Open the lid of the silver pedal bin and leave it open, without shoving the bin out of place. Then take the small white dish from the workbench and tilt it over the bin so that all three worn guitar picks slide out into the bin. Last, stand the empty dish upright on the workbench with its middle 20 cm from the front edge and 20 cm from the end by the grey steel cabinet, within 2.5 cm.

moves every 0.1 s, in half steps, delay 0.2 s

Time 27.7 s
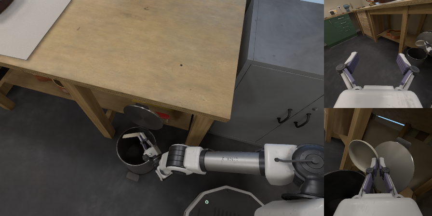C563 R474750335445490583574449544005e519677289 L438662170439517577579522558096e507593091

R502450501e503454499 L502448501e496450505
R502452501e503456499 L504450501e493450508
R502450501e501456498 L504450501e495450507
R502452501e503458499 L504452501e493452508
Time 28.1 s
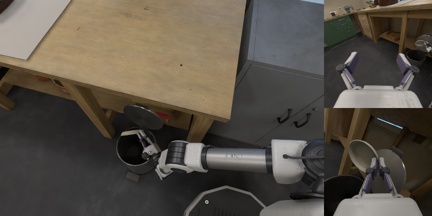C563 R473739334445490583574449544005e518667289 L438652169439517577579522557096e508583090

R502452501e503458499 L502452501e493452508
R502454501e503460499 L502452501e493452508
R502452501e503458499 L502450501e495452507
R502454501e503458499 L504452501e495454507
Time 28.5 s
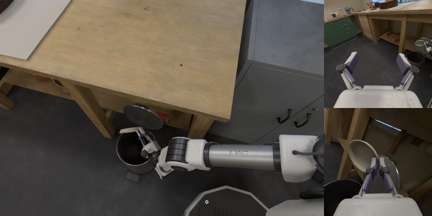C563 R473730334445490583574449544005e518658289 L438643170439517577579522558096e508574090

R502454501e503460499 L504454501e493454506
R502454501e503458499 L504452501e493454506
R502454501e503460499 L504454501e493454506
R502456501e503462499 L504456501e493454508
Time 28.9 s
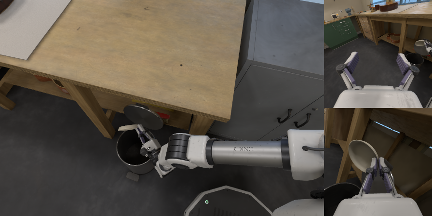C563 R473721334445490583574449544005e518649289 L438633170439517577579522558096e508565090

R502456501e503462499 L502456501e493454508
R502458501e504464500 L502456501e493456508
R502464501e509470499 L504462501e487458510
R502474501e511482498 L504474500e485466511
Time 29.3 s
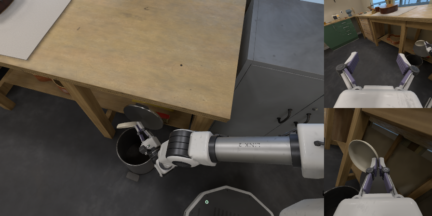C563 R473712334445490583574449544005e518640289 L438625170439517577579522558096e507556090

hold
hold
hold
hold
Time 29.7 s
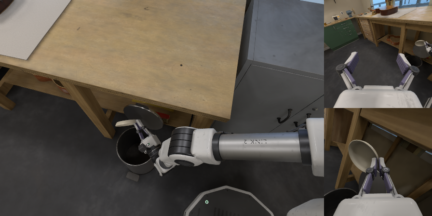C563 R473707334445490583574449543005e519635289 L438620169439517577579522558096e506550091

hold
R497480497494504504500
R487462491486508509500
R477442482475512514500
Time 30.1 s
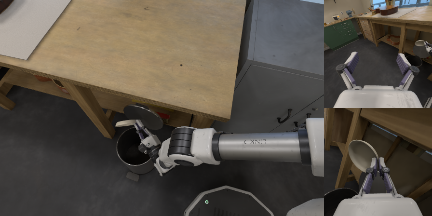C563 R473707334445490583574449544005e519635289 L438620169439517577579522557096e506550091

R474428479470514516500
R475416475468514517500
R476412474467514519500 L504496501
R480410475467516519500
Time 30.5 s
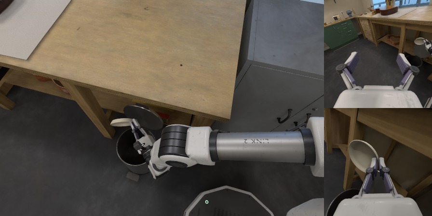C563 R469696331451500587581463546005e509615284 L438620169439517577579522558096e506550091

R483408476469516520500
R487408478468514522500
R493408480468514522500
R497412486466514521500
